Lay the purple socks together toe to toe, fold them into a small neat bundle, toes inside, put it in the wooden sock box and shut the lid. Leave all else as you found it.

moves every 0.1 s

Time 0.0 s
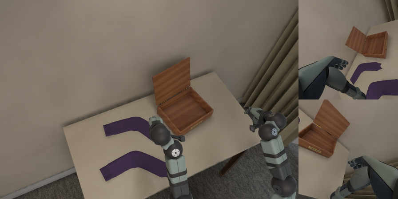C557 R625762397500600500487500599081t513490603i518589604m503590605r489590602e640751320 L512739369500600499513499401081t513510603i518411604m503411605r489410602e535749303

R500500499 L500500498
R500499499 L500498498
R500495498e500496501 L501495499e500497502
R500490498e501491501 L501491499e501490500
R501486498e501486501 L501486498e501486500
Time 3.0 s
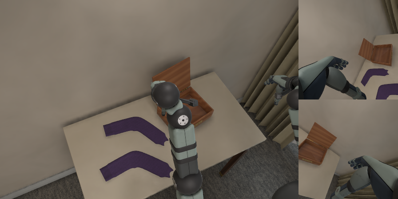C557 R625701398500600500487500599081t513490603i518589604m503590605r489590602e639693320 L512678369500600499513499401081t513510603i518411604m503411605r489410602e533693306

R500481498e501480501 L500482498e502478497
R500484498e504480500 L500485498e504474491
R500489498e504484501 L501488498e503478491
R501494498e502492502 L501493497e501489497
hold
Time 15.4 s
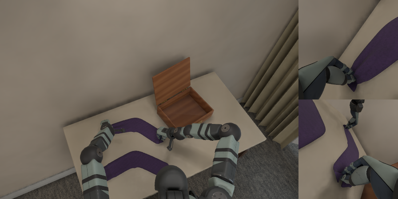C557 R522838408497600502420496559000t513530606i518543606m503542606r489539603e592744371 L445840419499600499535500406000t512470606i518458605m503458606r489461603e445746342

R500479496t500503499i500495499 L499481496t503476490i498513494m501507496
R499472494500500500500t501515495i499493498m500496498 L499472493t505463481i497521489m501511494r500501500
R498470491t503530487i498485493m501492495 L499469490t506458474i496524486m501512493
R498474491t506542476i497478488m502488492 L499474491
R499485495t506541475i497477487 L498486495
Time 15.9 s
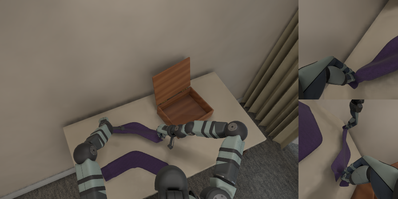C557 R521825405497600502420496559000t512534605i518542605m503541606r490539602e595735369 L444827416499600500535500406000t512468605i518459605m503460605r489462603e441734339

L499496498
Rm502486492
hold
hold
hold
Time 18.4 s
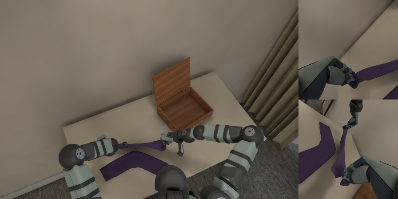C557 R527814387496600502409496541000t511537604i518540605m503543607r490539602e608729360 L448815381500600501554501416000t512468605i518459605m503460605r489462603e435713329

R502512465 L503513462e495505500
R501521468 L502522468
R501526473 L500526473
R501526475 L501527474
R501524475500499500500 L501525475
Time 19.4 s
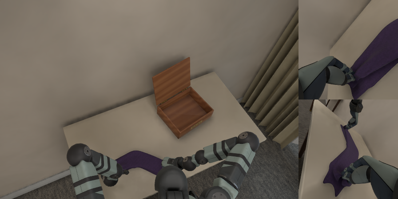C557 R528836361496600501409496540000t511537604i518540605m503543607r490539602e610746362 L450837354501600500555500417000t512468605i518459605m503460605r489462603e437729336

R500506491 L500506491
R500503494 L499503495
hold
hold
R500500499 L500500499
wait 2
Rt505528484i498485493m501491494r499505501 Lt505467482i497518491m501506496r499496501
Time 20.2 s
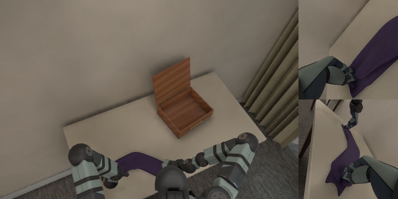C557 R529838359496600502409496540000t511537604i518540605m503543607r490539602e610748362 L450838353501600500555500417000t512467605i518459605m503460605r489462603e438731337

R501499498t502503498i500507501m500510500r498519502 Lt502491495i500496500m500490500r498482502
R503499498t501476501i501527501m500522499r499531501 L500499499t501516500i500479501m500479501r499472501
R503499498t502467500i500530501m501525499r500525499 Lt501524500i500475500m500475501r501479499
R502499498t502468499i499525498r502513498 L500498499t501525500i499478498m501482499
R502498497t500485499m501512499r501508498 Lt500512499i499490499m501491499r501494498
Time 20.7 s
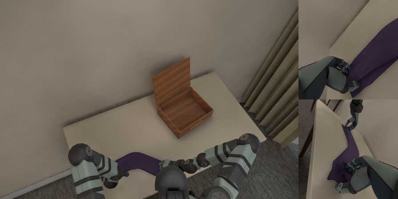C557 R530837359496600501409496540051t513506604i518571606m503569606r489569603e611748361 L450838353501600500555500417042t513488604i518433605m503434605r489435603e438731337

R502495497i500505499m500506499 L500494499
R502490498 L500488499
R502488498501500501500 L498481497
R501489498502500504500 L494476495
R501490499503500505500 L485471493500503501500e473475477
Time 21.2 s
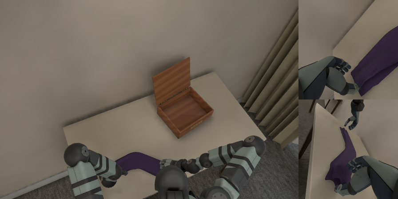C557 R531832358492600503409492540056t512505604i518573605m503574605r489574602e616746357 L448829352500600500555500416045t513490604i517432605m504432605r489432602e436723334

R501490499503500506500 L475468490500508501500e450472457
R500492499502500504500 L468475489500511500500e434482440
R499496498 L466486490500513499500
L465492491499514500500
L463493491499516501500e453514417
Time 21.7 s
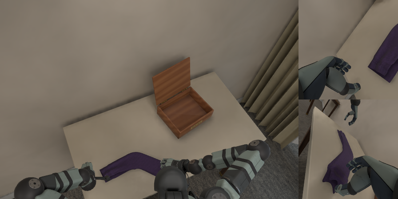C557 R531830358488599506409487540056t512505604i518573605m503574605r489574602e620747353 L433819347500600500538500407045t513490604i517432605m504432605r489432602e404718300

L460491490500518501500e469512417
L458490489500520500500e482512423
L457490489500521500500e495502443
L455490489500521501500e506485470
L460491490500518501500e510477490
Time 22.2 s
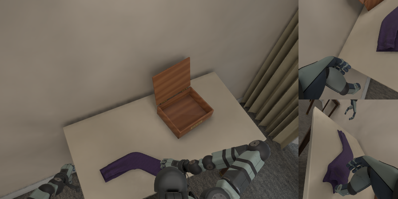C557 R531830358488599506409487540056t512505604i518573605m503574605r489574602e620747353 L408814342500600500499500400045t513490604i517432605m504432605r489432602e397719266

L470493492500514501500e508482500
L484496494500508501500e505490503
L494498497
hold
L501499499
hold
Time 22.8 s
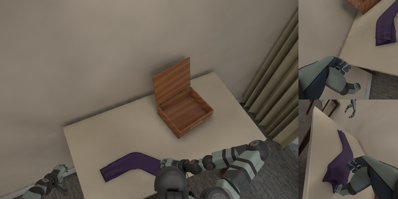C557 R531830358488599506409487540056t512505604i518573605m503574605r489574602e620747353 L401813340499600501489500401045t513490604i517432605m504432605r489432602e399714266

hold
R501500500
R501501500 L502500500
hold
R501500500
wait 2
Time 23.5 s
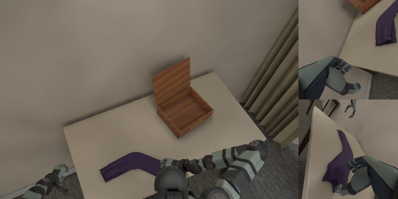C557 R531830359488599506409487540056t512505604i518573605m503574605r489574602e620747353 L402813340499600500489500401045t513490604i517432605m504432605r489432602e399714266

R500503499
R498510499
R496516499500500501500
R496518498
R497515498
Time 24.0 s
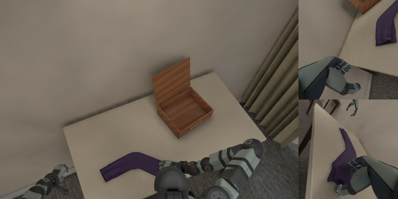C557 R529837358487599505409486540056t512505604i518573605m503574605r489574602e617751356 L402813340499600500489500401045t513490604i517432605m504432605r489432602e399714266

R499508499
R500503499
R500503499
Rt501501500
hold
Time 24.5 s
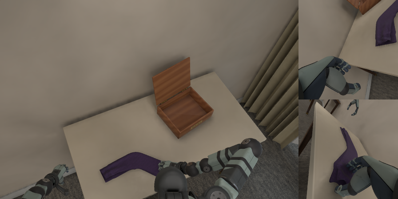C557 R529839358487599505409486540057t511504604i518573605m503574605r489574602e615753358 L402813340499600500489500401045t513490604i517432605m504432605r489432602e399714266

R502502500
Rt502502501
Rt502502501
Rt502503501
hold
R500503500t501504500i500497500m500497500r501497500
R499503500501501501500i500495500m500495500r501495500
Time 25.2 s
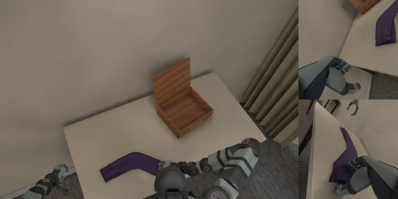C557 R529838358487599505409486540056t512503604i518572605m503572605r489572602e615752358 L402813340499600500489500401045t513490604i517432605m504432605r489432602e399714266

R499503500i500495500m500495500r500495500
R498503501i500495500m500495500r500495500
R498503502t501506500i500495500m500495500r500495500
R498503502i500495500m500495500r500495500
R498503501i500495500m500495500r500495500
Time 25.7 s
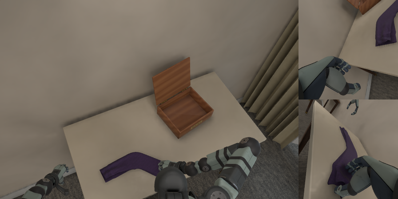C557 R527838359488599506410486540049t512503604i518564605m503564605r490564602e614753359 L402813340499600500489500401045t513490604i517432605m504432605r489432602e399714266

R498503501t501507500i500495500m500495500r500495500
R498503501501500502500t501508500i500495500m500495500r500495500
R498503501502500503500i500495500m500495500r500495500
R498503502502500503500t501508501i500495500m500495500r500495500
R498504502501500503500t501508501i500495500m500495500r500495500
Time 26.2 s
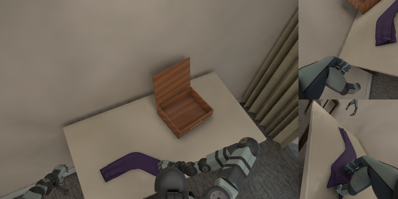C557 R526838359485599507410483540038t512505604i518556605m503556605r490556602e613753359 L402813340499600500489500401045t513490604i517432605m504432605r489432602e399714266

R498504501501500503500i500495500m500495500r500495500
R499505501502500504500i500495500m500495500r500495500
R499505502502500504500i500494500m500495500r500495500
R499505502502500504500t501508500i500494500m500495500r500495500
R499506501503500505500t500508500i500494500m500495500r500495500
